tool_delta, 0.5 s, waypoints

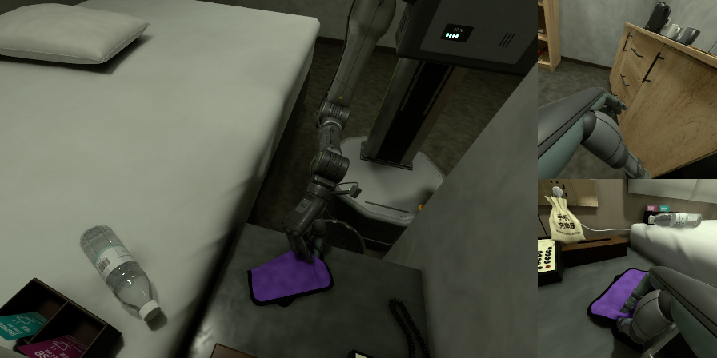R 138 651 323, 22 85 -49, -88 -4 -47, 2, tips 17 35 148, 21 56 148, 8 54 75, -12 51 66, -26 50 60. L 925 554 328, -29 59 -76, -95 -10 29, 114, tips 18 13 147, 25 -124 148, 5 -124 149, -15 -125 145, -33 -123 122. Camera 670, 4 74 68, 100 -5 0

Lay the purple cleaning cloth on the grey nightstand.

R560462536489499516498t502516496i502486494m500499501r499500500l500500500 L500500500
